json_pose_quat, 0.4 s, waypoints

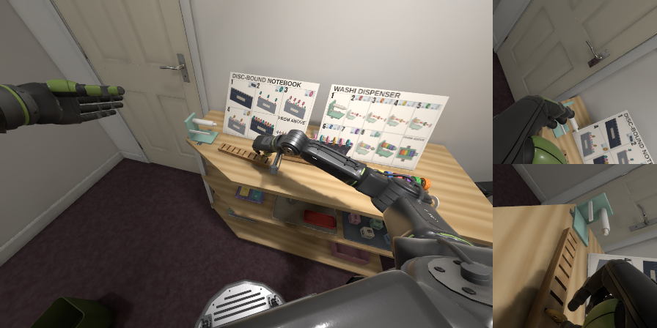R 590 -210 55, 41 -20 -89, 67 72 15, 5, tips 15 33 124, 16 61 126, 6 44 74, -10 40 66, -22 39 59. L 522 172 389, 39 -90 -20, -83 -43 34, 96, tips 15 12 123, 21 -106 124, 4 -106 125, -13 -107 122, -28 -104 102. Base. Camera 100 -19 545, 67 -17 -73, -24 -97 0
{"right": {"position": [0.590, -0.210, 0.055], "rotation": [0.233, 0.373, 0.898, -0.012], "gripper": 0.005, "thumb": [0.015, 0.033, 0.124], "index": [0.016, 0.061, 0.126], "middle": [0.006, 0.044, 0.074], "ring": [-0.010, 0.040, 0.066], "little": [-0.022, 0.039, 0.059]}, "left": {"position": [0.522, 0.172, 0.389], "rotation": [0.437, 0.713, -0.303, 0.458], "gripper": 0.096, "thumb": [0.015, 0.012, 0.123], "index": [0.021, -0.106, 0.124], "middle": [0.004, -0.106, 0.125], "ring": [-0.013, -0.107, 0.122], "little": [-0.028, -0.104, 0.102]}, "base": [0.000, 0.000, 0.000]}

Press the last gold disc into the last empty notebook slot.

{"right": {"position": [0.591, -0.209, 0.040], "rotation": [0.234, 0.372, 0.898, -0.012], "gripper": 0.000, "thumb": [0.015, 0.038, 0.124], "index": [0.017, 0.053, 0.126], "little": [-0.022, 0.040, 0.059]}, "left": {"rotation": [0.436, 0.713, -0.303, 0.457]}}
